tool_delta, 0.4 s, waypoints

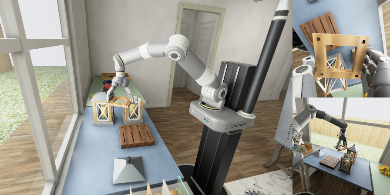R -163 402 960, 0 100 0, -99 0 17, 146, tips 0 -89 177, 30 79 178, 0 80 178, -30 79 178. Base. Camera 665, 2 36 93, 100 -6 0

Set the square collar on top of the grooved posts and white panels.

R363463501501499458485t500515505i500490502m500493502r500491502 B500500500
